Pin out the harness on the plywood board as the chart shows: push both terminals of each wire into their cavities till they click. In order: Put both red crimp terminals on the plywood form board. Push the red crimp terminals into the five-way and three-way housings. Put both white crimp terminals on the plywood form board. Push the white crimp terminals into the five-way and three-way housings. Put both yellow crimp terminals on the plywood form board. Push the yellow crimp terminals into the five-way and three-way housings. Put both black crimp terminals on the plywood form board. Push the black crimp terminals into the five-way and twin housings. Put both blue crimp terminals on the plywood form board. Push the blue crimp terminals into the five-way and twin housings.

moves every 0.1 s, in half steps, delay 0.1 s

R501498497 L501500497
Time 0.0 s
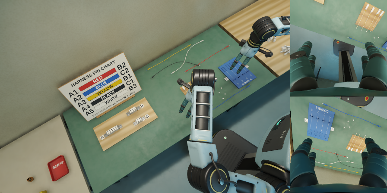C566 R604697376500600500437500423112t519434631i519566631m481566631r481434631e679655384 L535685317500600500564500577112t519566631i519434631m481434631r481566631e533644241

hold
hold
hold
hold
L501498497
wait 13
L504500498502500499500
L512506504503498492500
L531516513507492480500
L555526523509486464500e490520508
L582530536512476445500e487530510
L606528548513466426500e482540509
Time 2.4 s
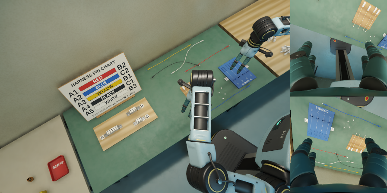C566 R604697376500600500436500423112t519434631i519566631m481566631r481434631e679655384 L538687319508600503561493579112t519566631i519434631m481434631r481566631e532645242

L626518559513452404500e477554512
L636498570506440383500e473566509
L635472581495426366500e473574509
L618444592479412347500e473586509
L582422605459402331500e474598506
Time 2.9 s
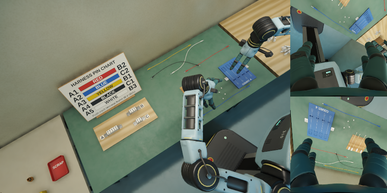C566 R604697376500600500437500423112t519434631i519566631m481566631r481434631e679655384 L563689331561577520518462591112t519566631i519434631m481434631r481566631e528654244

L534412616437398314500e477608503
L476424626415400297500e483622505
L423460633394406282500
L381520631373416269500
L364592622359428260500
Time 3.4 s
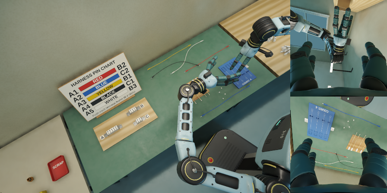C566 R604697377500600500436500423112t519434631i519566631m481566631r481434631e679655384 L570672355581496559445532577112t519566631i519434631m481434631r481566631e524674245

L382664602351444256500
L424722574346456260500
L473746539347466288500e534614503
L506730504352474338500e525568509
L514688475362486399500e509514516
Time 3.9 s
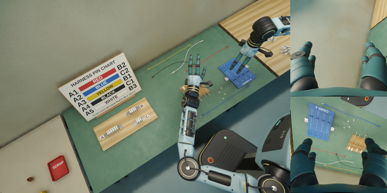C566 R604697377500600500436500423112t519434631i519566631m481566631r481434631e679655384 L548700376523493597554584493112t519566631i519434631m481434631r481566631e527699246

L506636450376498449500e496470523
L492590432388506481500e486436525
L483552421403512494500e485422521
L480524415414514501500e488422524
L482506414427514502500e491428521
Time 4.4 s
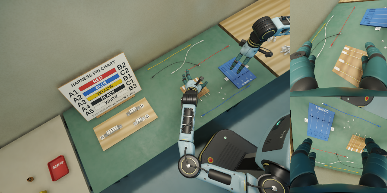C566 R604697377500600500437500423112t519434631i519566631m481566631r481434631e679655384 L549729368528558577582527450112t519566631i519434631m481434631r481566631e527696249

L487492421440514501500e495438519
L490488433451512501500e498448516
L491486447463510500500
L495488465477506501500
L496492480487504501500
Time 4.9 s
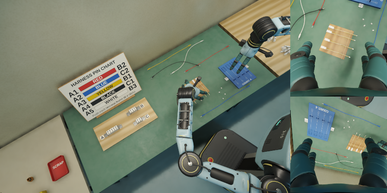C566 R604697376500600500436500423112t519434631i519566631m481566631r481434631e679655384 L546730353534582546578503437112t519566631i519434631m481434631r481566631e526685251

hold
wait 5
L500498496
hold
hold
hold
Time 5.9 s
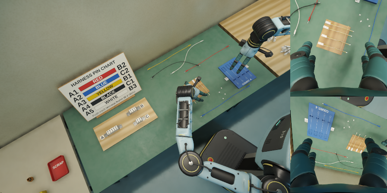C566 R604697377500600500437500423112t519434631i519566631m481566631r481434631e679655384 L546729350534585541576500436112t519566631i519434631m481434631r481566631e526683251

R499506503497508499500t500507500i500493500m500493500r500507500 Lt500493500i500507500m500507500r500493500
R499514509494516500500t500512500i500488500m500488500r500512500 Lt500488500i500512500m500512500r500488500
R498524516489528500500t500511500i500489500m500489500r500511500 L501502497t500489500i500512500m500512500r500488500
R496532523485538500500t500511499i500489499m500489499r500511499 Lt500489500i500511500m500511500r500489500
R495536526484544498500t500511500i500489500m500489500r500511500 L501504497t500489500i500511500m500511500r500489500
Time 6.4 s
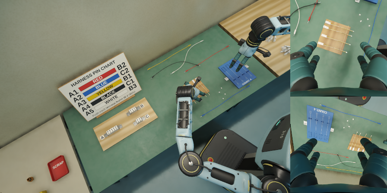C566 R604699378500600496430497429092t519446631i519555632m481555632r481445632e679656384 L546729350534585541576500436092t519554631i519445631m481445631r481555631e526683251

R494538528482546499500t500511494i500489496m500489496r500511496 L501504497t500489495i500511496m500511496r500489496
R492538529482548499500t500513487i500488489m500488489r500512489 L501504497t500489488i500511491m500511491r500489491
R493540531482548499500t500516482i500485484m500485484r500515484 L501504497t500484483i500515485m500515485r500486485
R493540531482548499500t500513486i500485484m500485484r500515484e500514504 L501504497t500486485i500515484m500515484r500485484
R493540531482548499500t500506494i500490490m500490490r500510490e495510504 L501506497t500490490i500512487m500512487r500488487
